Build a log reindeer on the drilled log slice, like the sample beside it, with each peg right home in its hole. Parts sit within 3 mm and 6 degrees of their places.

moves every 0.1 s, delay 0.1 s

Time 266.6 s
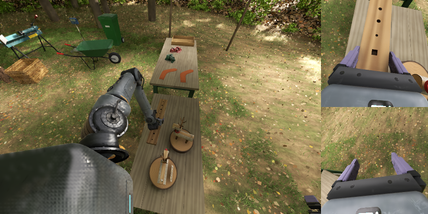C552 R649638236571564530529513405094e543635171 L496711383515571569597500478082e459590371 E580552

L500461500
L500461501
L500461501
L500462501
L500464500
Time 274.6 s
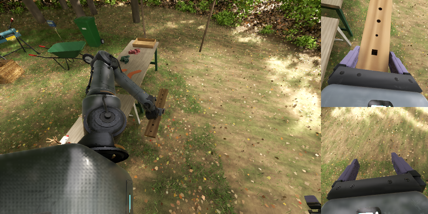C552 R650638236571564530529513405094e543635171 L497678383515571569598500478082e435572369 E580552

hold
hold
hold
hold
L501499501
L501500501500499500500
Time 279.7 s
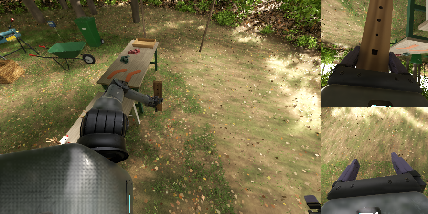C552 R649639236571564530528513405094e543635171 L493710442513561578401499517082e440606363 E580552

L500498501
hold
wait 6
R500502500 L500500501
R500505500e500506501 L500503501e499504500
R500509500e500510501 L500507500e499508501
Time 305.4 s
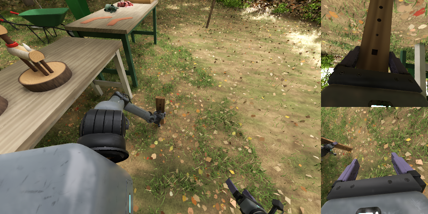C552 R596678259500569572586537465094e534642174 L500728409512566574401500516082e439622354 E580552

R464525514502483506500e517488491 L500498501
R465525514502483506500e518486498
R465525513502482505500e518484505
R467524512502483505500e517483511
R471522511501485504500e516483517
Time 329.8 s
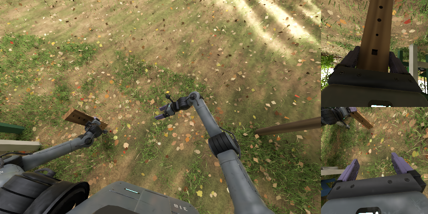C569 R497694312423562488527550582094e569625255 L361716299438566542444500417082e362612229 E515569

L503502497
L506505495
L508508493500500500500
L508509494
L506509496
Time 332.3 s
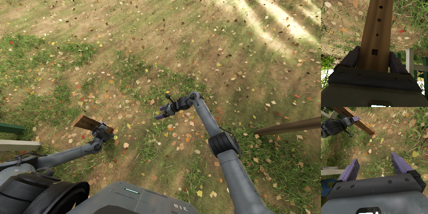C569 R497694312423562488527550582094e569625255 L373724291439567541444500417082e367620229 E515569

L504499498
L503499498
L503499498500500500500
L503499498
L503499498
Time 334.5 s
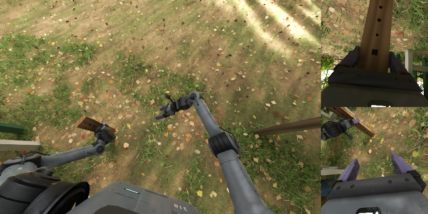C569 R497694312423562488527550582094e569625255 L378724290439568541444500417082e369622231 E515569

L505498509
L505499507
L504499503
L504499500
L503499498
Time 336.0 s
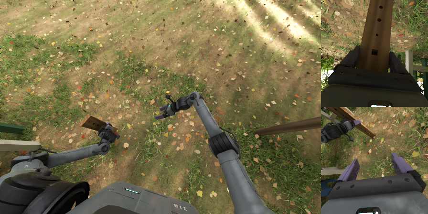C569 R497694312423562488527550582094e569625255 L384724291439568541444500417082e372625233 E515569

L503499498
L503499498
L503499498
L503499498
L503499498
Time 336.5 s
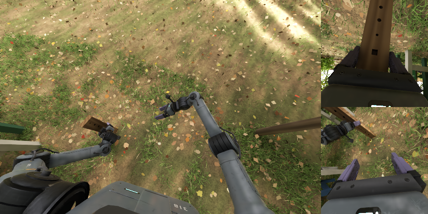C569 R497694312423562488527550582094e569625255 L386724289439568541444500417082e373626234 E515569

L503499498
L504499498
L504499498
L504499498
L503499498e500500504
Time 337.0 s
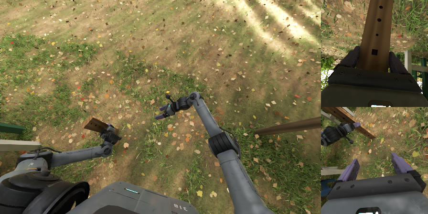C569 R497694312423562488527550582094e569625255 L388724288439568541444500417082e374627235 E515569

L503499498e500500504
L502499498e500500503
L502499498
L502499498
L502499499
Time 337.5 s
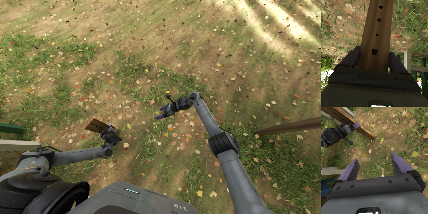C569 R497694312423562488527550582094e569625255 L390724287439568541444500417082e374627237 E515569

L502499499
hold
L501499500
hold
hold
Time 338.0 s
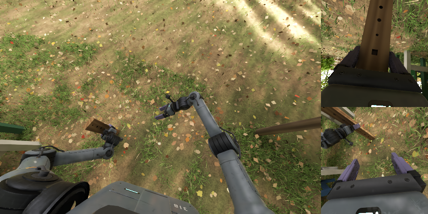C569 R497694312423562488527550582094e569625255 L391724286439568541444500417082e375628237 E515569

hold
R504496504500502499500 L498499501
R508491509501505499500e517500495 L496499502
R515486516502510498500e529500490 L495499505
R522481522503514497500e532502486 L494498507
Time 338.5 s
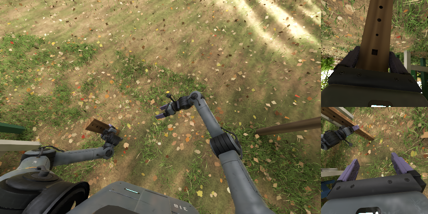C569 R499691314423563493533549581094e576625253 L390724287439568541444500417082e374627236 E515569

R525477525504516496500 L493497507
R526475527504517496500 L491495507
R526474527504518497500 L489490507
R526474527504518497500 L487485507501500501500
R526474527504518496500 L483480509502500502500
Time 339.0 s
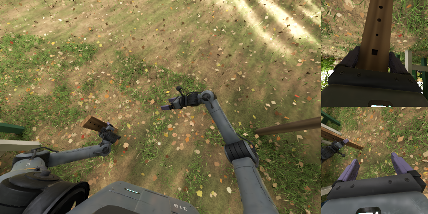C569 R513678328430568521560540569094e589626245 L386721290439568541444500417082e370623235 E515569

R527474528504517496500 L478477510
R527475528504517496500 L471474513501500502500
R527474527504518496500 L464472514501500502500
R527474526504518496500 L460471514502500502500
R527474526505517496500e504497500 L460471514502500502500e481465491
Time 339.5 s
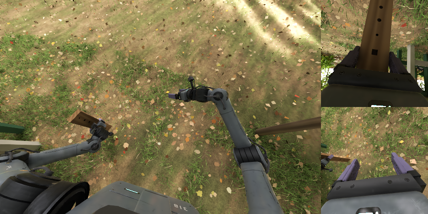C569 R529664343447570547583530547094e595624243 L371708296438566542444500417082e360608231 E515569

R528475526504517496500 L463472514502500502500e484466491
R529474526504518496500 L467473514502500502500e488472491
R529473526504518496500 L475479512e493482492
R530474525504517496500 L483486508501500502500e496489495
R530473525504517495500 L492492504e498494499
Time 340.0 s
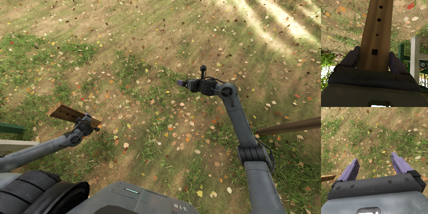C569 R544649358472569567596521519094e596621246 L354696302436563544444500417082e354596226 E515569

R529474524504518495500 Le499497501
R527475523504517496500 Le500499501
R525477521504515497500 Le500499501
R518482516503511497500 Le500499501
R512489510502507498500 Le500500501
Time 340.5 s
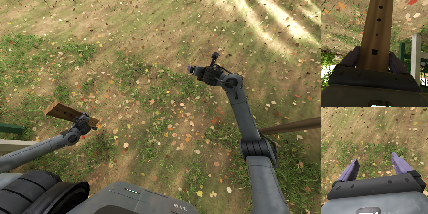C569 R560636370498565576599514490094e595615251 L352695302436563544444500417082e354595226 E515569

R505495504501504499500 Le500500501
Le499498501
Le499498501
L499499501500500500500e500499501
Le500498501
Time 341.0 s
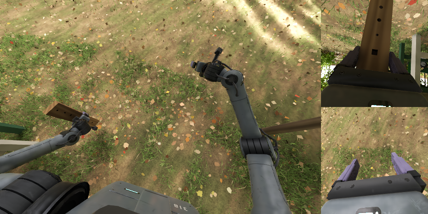C569 R562634372503564577598513485094e595614252 L353694302436563544444500417082e354595226 E515569

hold
L500498500
hold
hold
R500500501
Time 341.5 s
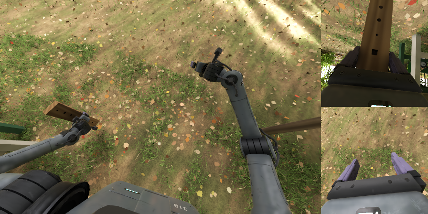C569 R562634372503564577598513485094e595614252 L352695302436563544444500417082e354595226 E515569

R500499501
R500497501 L500496501
R499493500e500494500 L500492500e500492501
R499490500e500489499 L499489500e500488501
R499487501e500486499 L499486501e500485501
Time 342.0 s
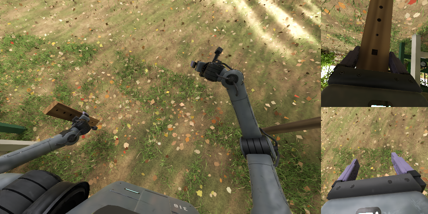C569 R562634372503564577598513485094e595614252 L353695302436563544444500417082e354595226 E515569

R500486500e500485500 L499484501e500484501
R500482500e501482500 L500480500e499480501
R500479501e500480501 L500477500e499478500
R499476501e499479501 L499475501e499477499
R499476500e500478501 L499475501e499476500
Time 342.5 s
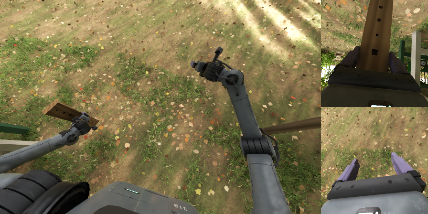C569 R562633372503564577598512485094e595614253 L352693302436563544444500417082e354594225 E515569

R499477500e500479500 L499476500e499477501
R500478500e500479500 L500478500e499478501
R500480500e500480500 L500479500e500479501
R500480501e500480500 L500479501e500479501
R499480501e500480500 L499478501e500478501
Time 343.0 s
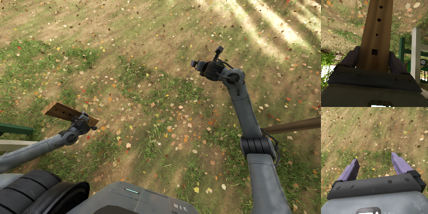C569 R562632372503564577598513485094e595614253 L353693302436563544444500417082e354594225 E515569

R499479500e500479500 L499477501e499477501
R499481500e500480500 L500479500e500479502
R500480500e500480500 L500479500e500479501
R500480500e500480500 L500479500e500479501
R500480501e500480500 L500480500e500479501
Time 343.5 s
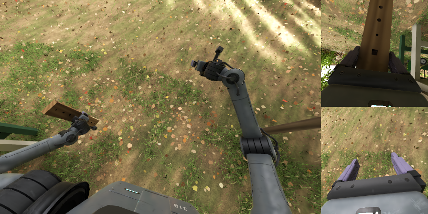C569 R562632372503564577598513485094e595614253 L353693302436563544444500417082e354594225 E515569

R500480501e500480500 L499478501e499478501
R499480500e500480500 L499478501e499478501
R499480500e500480500 L499479500e500479501
R500481500e500480500 L500479500e500479502
R500481500e500480500 L500479501e500479502
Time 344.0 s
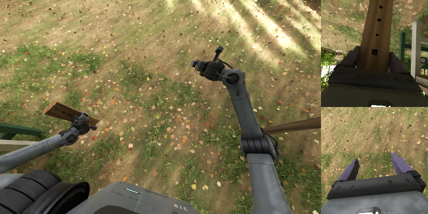C569 R562632372503564577598513485094e595614253 L352693302436563544444500417082e354594225 E515569

R500481500e500480500 L500479501e500479502
R499479501e500480500 L499478500e500478500
R499479501e500480500 L499478500e500478501
R500480500e500480500 L500479500e500479502
R500481500e500480500 L500480501e500479502
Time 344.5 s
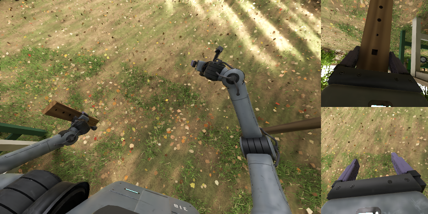C569 R562632372503564577598513485094e595614253 L352693302436563544444500417082e354594225 E515569

R500479500e500480500 L500478501e500479501
R500479500e500480500 L500479500e500479501
R499479500e500479500 L499478500e500478501
R499479500e500479500 L499477500e500477501
R499479501e500479500 L500477500e500477501
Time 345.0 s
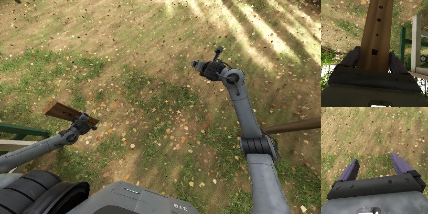C569 R562632372503564577598513485094e595614253 L352693302436563544444500417082e354594225 E515569

R500480501e500479500 L500479500e500478501
R500479500e500479500 L500478501e500478501
R500478500e500478500 L499477501e499477501
R500478500e500478500 L499477500e499476501
R500479501e500479500 L499478500e500477501
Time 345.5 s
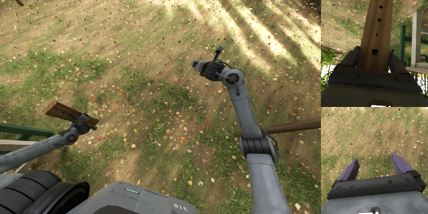C569 R562632372503564577598513485094e595614253 L352693302436563544444500417082e354594225 E515569

R499479500e500479500 L500478500e500478501
R499479500e500479500 L500477501e500478501
R500479500e500479500 L500477500e500477501
R500480501e500479500 L500479500e500478502
R500482500e501480499 L500481500e500480503
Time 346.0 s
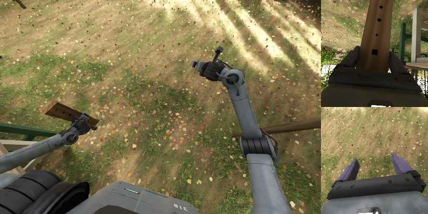C569 R562633372503564577598513485094e595614253 L353693302436563544444500417082e354594225 E515569

R500485500e501481499 L499483501e501482503
R500488500e500485499 L499486501e500485502
R499491500e500490500 L500490500e500489502
R499495500e500495500 L500493500e500494501
L500496500e500497501
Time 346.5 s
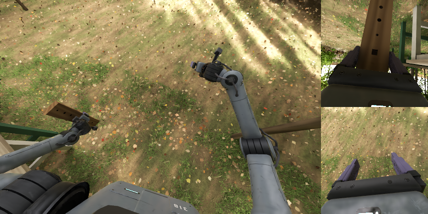C569 R562634372503564577598513485094e595614252 L352695302436563544444500417082e354595226 E515569

Le500499501
R500499500
hold
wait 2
R500497501 L500496501
R500494501e500495500 L500493501e499493501
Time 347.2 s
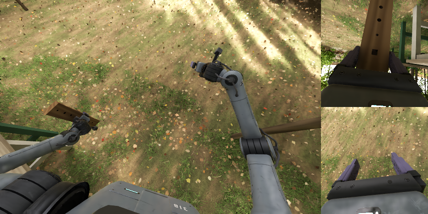C569 R562634372503564577598513485094e595614252 L352695302436563544444500417082e354595226 E515569

R499491500e500491500 L500489500e499488502
R499487500e500487500 L499486500e500485502
R500484500e500484500 L499483500e500483501
R500481501e500481500 L500479500e500480500
R500478501e500479500 L500476501e499477500
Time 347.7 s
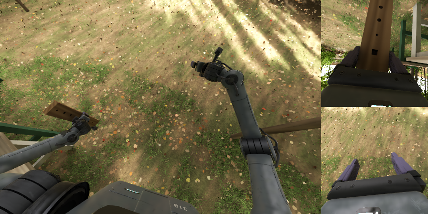C569 R562634372503564577598513485094e595614252 L353694302436563544444500417082e354595226 E515569

R499474500e500478501 L499474501e499475499
R499476500e500479501 L499475501e499476500
R499478500e500480501 L500477500e499477500
R500481500e500481500 L500480500e500479501
R500481501e500480500 L500480500e500480501
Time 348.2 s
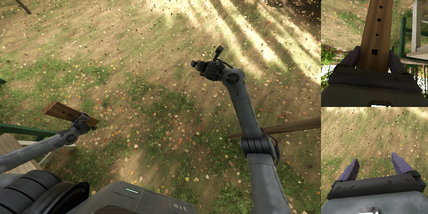C569 R562632372503564577598513485094e595614253 L352693302436563544444500417082e354594225 E515569

R500481501e500480500 L500478501e500479501
R500479500e500480500 L500478500e499478501
R499480500e500481500 L499479500e500479501
R500481500e500481500 L499480500e500479501
R500480500e500480500 L500479501e500479501
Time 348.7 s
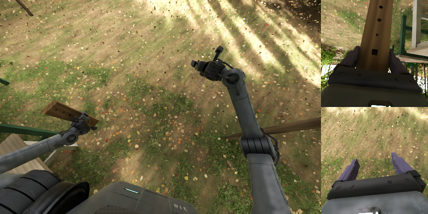C569 R562632372503564577598513485094e595614253 L352693302436563544444500417082e354594225 E515569

R500480500e500480500 L500478501e500478502
R499480500e500480500 L500479500e500479502
R499479500e500480500 L499478500e500478501
R500480500e500479500 L500478500e500478501
R500479501e500479500 L500478501e500478501
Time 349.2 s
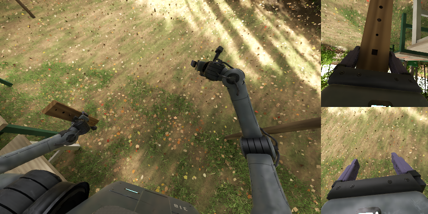C569 R562632372503564577598513485094e595614253 L352693302436563544444500417082e354594225 E515569

R500479500e500479500 L500478501e500478501
R499478500e500479500 L499477500e499477501
R500480500e500479500 L499478500e499478501
R500481501e500480500 L500480500e500479502
R500480501e500480500 L500479500e500479501
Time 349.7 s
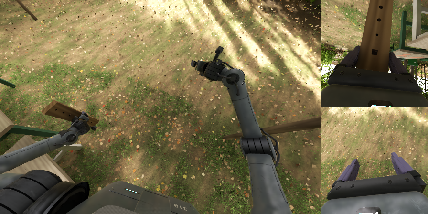C569 R562632372503564577598513485094e595614253 L352693302436563544444500417082e354594225 E515569

R499479500e500480500 L500477500e499478500
R499480500e500480500 L500479500e500479501
R500480500e500480500 L500479501e500479502
R500480500e500480500 L500479501e500479502
R500479500e500480500 L499478500e499478501
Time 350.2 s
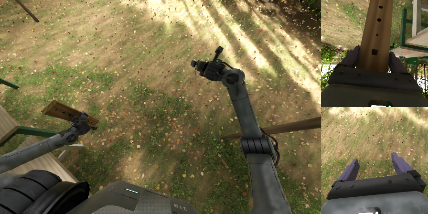C569 R562632372503564577598513485094e595614253 L353693302436563544444500417082e354594225 E515569

R500480500e500480500 L499479500e500479501
R500481500e500480500 L500479501e500479501
R500480500e500480500 L500478501e500479501
R500480500e500480500 L500479500e500478501
R499479501e500479500 L500479500e500478501
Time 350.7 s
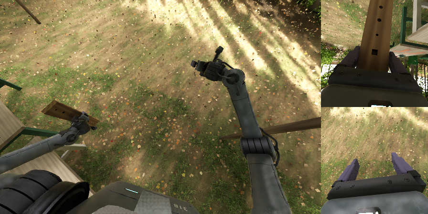C569 R562632372503564577598513485094e595614253 L352693302436563544444500417082e354594225 E515569

R499481501e500479500 L500479500e500478502
R500483500e501480499 L499482500e500480503
R500487500e501483498 L499486500e501483503
R500490500e500488499 L500489500e501488502
R500494500e500494500 L500492500e500493501
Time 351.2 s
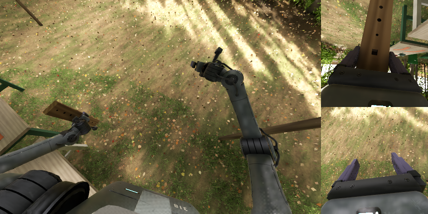C569 R562634372503564577598513485094e595614252 L352695302436563544444500417082e354595226 E515569

L500496500e499496501
Le500500501
hold
hold
hold
L503498502499502501500
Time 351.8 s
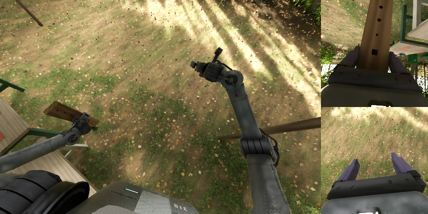C569 R562634372503564577598513485094e595614252 L352695302436563544444500417082e354596226 E515569

L507498504497505502500
L514499508495509503500e499495512
L518499510493512504500e500496515
L520499512491513505500e501498515
L521499512491514505500
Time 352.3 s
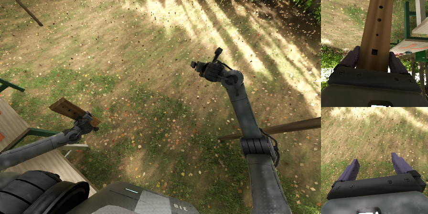C569 R562634372503564577598513485094e595614252 L359695306439564547432489427082e354595232 E515569

L521498511491515505500
L519498510491515505500
L518497510492515506500
L517496508492515507500
L515495508492515507500
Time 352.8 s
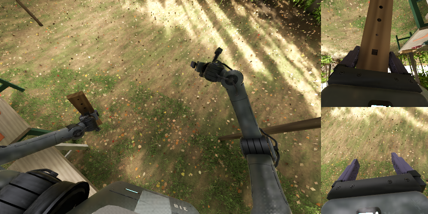C569 R562634372503564577598513485094e595614252 L370694312446567551417469453082e355594237 E515569

L513496508492515507500
L512495507492514507500
L512495505492514507500
L510494506492514508500
L509494505492514509500
